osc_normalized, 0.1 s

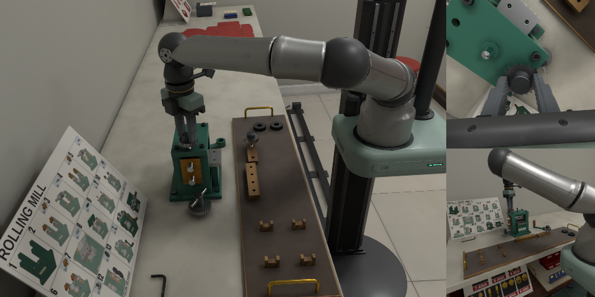R 149 -555 213, 0 0 -100, 71 70 0, 33. Base. Camera 973 -439 718, -83 -3 -56, 1 100 -7

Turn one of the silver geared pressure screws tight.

[0.003, -0.003, 0.005, 0.000, -0.001, 0.334, 0.40, 0.000, 0.000, 0.000]
